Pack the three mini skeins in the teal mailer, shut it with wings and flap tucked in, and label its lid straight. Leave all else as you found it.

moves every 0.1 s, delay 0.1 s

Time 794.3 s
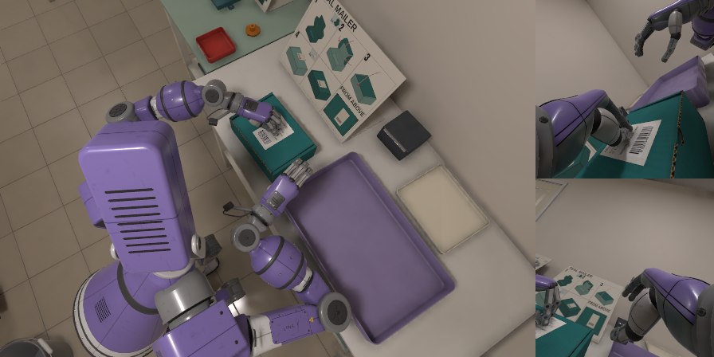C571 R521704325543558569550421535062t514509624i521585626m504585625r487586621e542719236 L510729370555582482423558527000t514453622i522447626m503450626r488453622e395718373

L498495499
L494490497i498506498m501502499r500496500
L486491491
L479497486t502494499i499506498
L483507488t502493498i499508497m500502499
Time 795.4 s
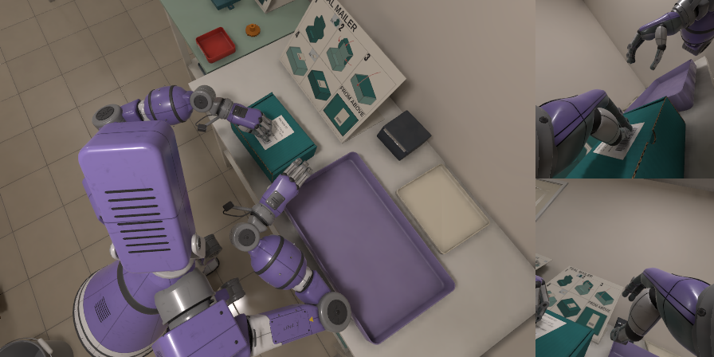C571 R521704325543559568550421535062t514509624i521585626m504585625r487586621e542719236 L502729365555582482423558526000t514453622i522447626m504449625r488449622e386716369

Li499509497
hold
L501502500i499509497
L501496502e501492504
L503490506i498508497m500502498r500498500
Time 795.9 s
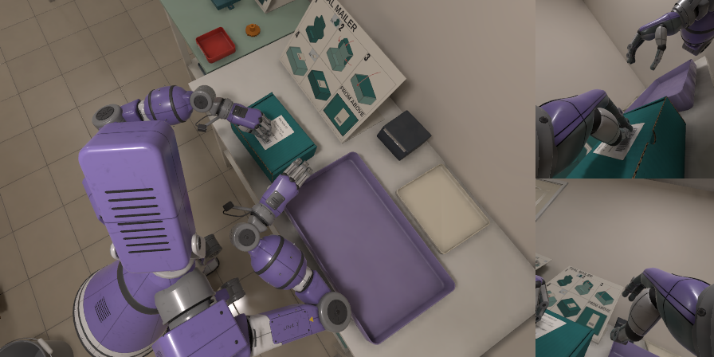C571 R521704325543559568550421535062t514509624i521585626m504585625r487586621e542719236 L502729365555582481423558527000t514454622i522448626m504450626r488453622e386715370

L509490518i499505498r500496500
L513497528i499505498
L511506523t502493498i499506498m500502499
L505512510
L502509503t502492497i499507497
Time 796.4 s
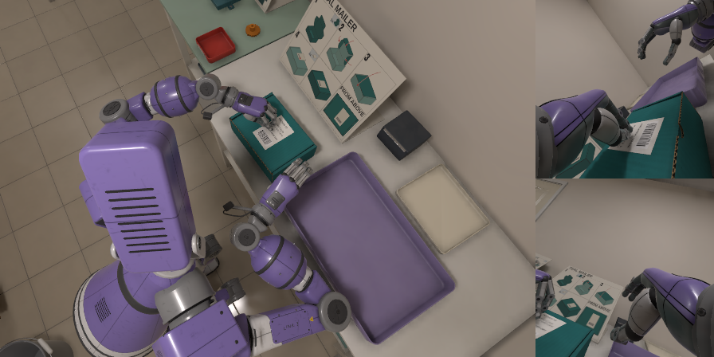C571 R521704325543559568550421535062t514509624i521585626m504585625r487586621e542719236 L506728374554582481423557527000t514455623i521449626m504450625r488449622e393716372

Lt502497499i499506498m500502499
Lt501503501i500503499m500500499
Lt501503500
Lt500503500
Li500503499m500501500
L500499500t500498498i500505498m500502499
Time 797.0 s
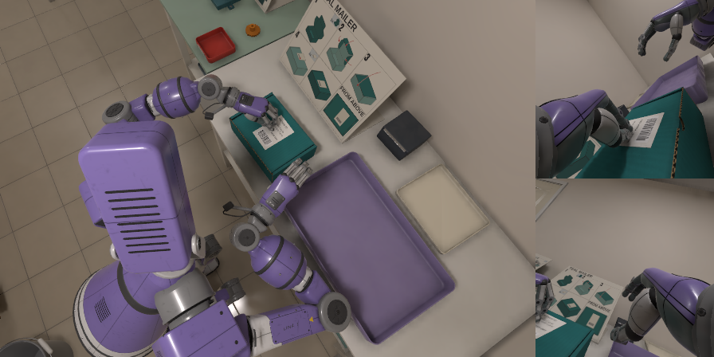C571 R521704325543558568550421535062t514509624i521585626m504585625r487586621e542719236 L506729374555582481423558527000t514455622i522448626m504449625r488449622e393717372

L500493500t502487493i499511495m500506497
L495484503t502489494i499507497m500503498r500499500
L486475508t501500499i500496500m500495500r500494500
L477472513t500509501i500490501m499492501r500493500
L471472517t500518502i502481503m500486502r500489500
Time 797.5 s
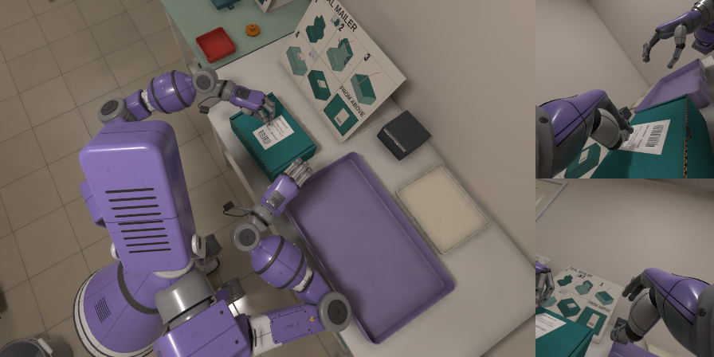C571 R521704325543558569550421535062t514509624i521585626m504585625r487586621e542719236 L501719377554582482423557527000t513458621i523449626m503447624r488444622e390712373

L467472520t500511502i502489501m501493501r500496500
L466472520t500510501i500490500m501492500r500493500
L469475518t501510501i499490499m501490500r500490500
L474477516t501514501i499486499m500485500r500487500
L482483511t501516501i498484500m500484500r500484500
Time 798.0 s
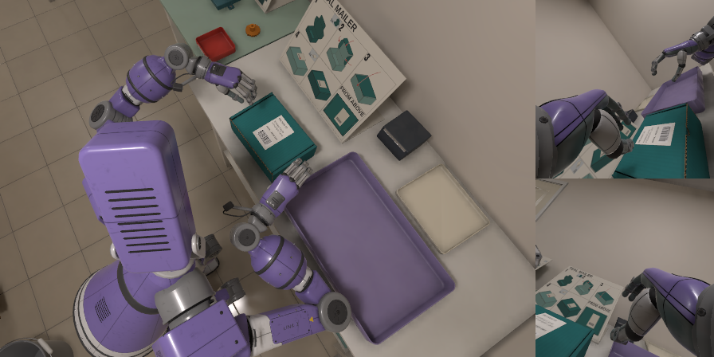C571 R521704325543559569550421535062t514509624i521585626m504585625r487586621e542719236 L485705387555582482423558527034t514478623i523428626m504429626r487430622e385713370

L492492505t501512501i498488500m500488500r500487500
hold
Li500498499
hold
Lt500499500i500501499
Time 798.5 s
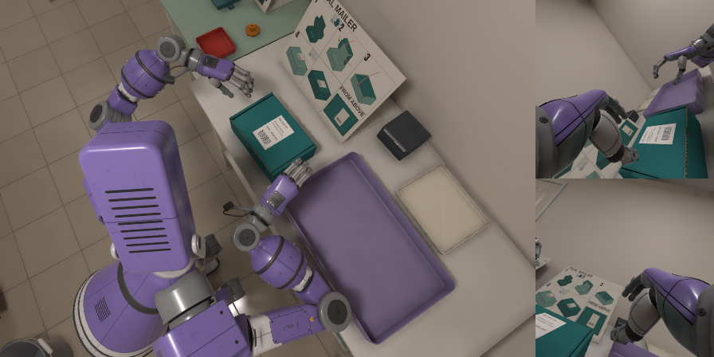C571 R521704325543559568550421535062t514509624i521585626m504585625r487586621e542719236 L483703388554582481423557527058t515490624i522417626m504417626r487417622e385712370

Lt500499500
hold
hold
hold
hold
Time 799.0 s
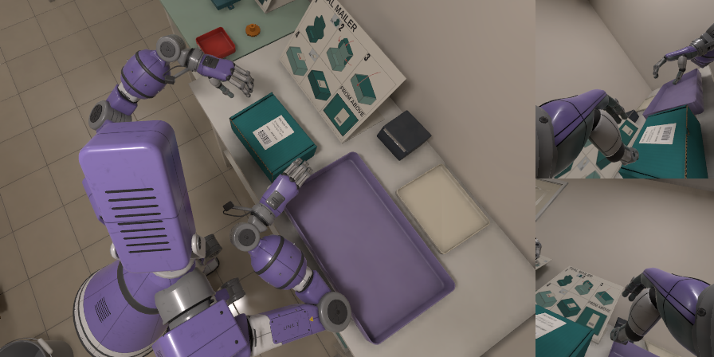C571 R521704325543559568550421535062t514509624i521585626m504585625r487586621e542719236 L483703388554582481423557527057t515489624i521418625m504417626r487417622e385712370

done
